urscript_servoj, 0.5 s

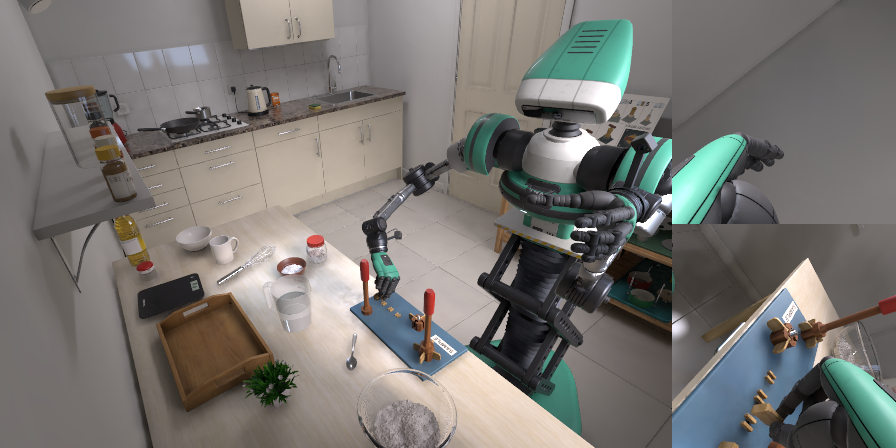R joints 12 54 -20 102 82 -58 -81, 457 -259 58, 34 -4 -94, 8 100 -1, 0, tips 15 41 125, 16 56 126, 7 43 69, -10 41 61, -22 40 55. L joints 41 -6 10 126 6 -63 75, 570 233 583, 81 -58 11, -57 -81 -14, 96, tips 15 12 123, 21 -106 124, 4 -106 125, -13 -107 122, -28 -104 102. Torso joints 292. Base. Camera 1086 430 855, -49 -72 -49, -79 60 -8
servoj([0.2067, 0.9456, -0.3535, 1.7716, 1.4390, -1.0111, -1.4070]) # right
rq_move(255) # right
set_thumb([0.015, 0.041, 0.125]) # right
set_index([0.016, 0.056, 0.126]) # right
set_middle([0.007, 0.043, 0.069]) # right
set_ring([-0.010, 0.041, 0.061]) # right
set_little([-0.022, 0.040, 0.055]) # right
servoj([0.7168, -0.0966, 0.1713, 2.1957, 0.0961, -1.0915, 1.3155]) # left
rq_move(0) # left
set_thumb([0.015, 0.012, 0.123]) # left
set_index([0.021, -0.106, 0.124]) # left
set_middle([0.004, -0.106, 0.125]) # left
set_ring([-0.013, -0.107, 0.122]) # left
set_little([-0.028, -0.104, 0.102]) # left
set_torso([0.292])
set_base([0.000, 0.000, 0.0000])

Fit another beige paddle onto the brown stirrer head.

servoj([0.3213, 0.8148, -0.4597, 1.8222, 1.3257, -1.0308, -1.2637]) # right
set_thumb([0.016, 0.045, 0.123]) # right
set_index([0.017, 0.050, 0.124]) # right
set_little([-0.021, 0.040, 0.055]) # right
set_base([0.000, 0.000, 0.0001])
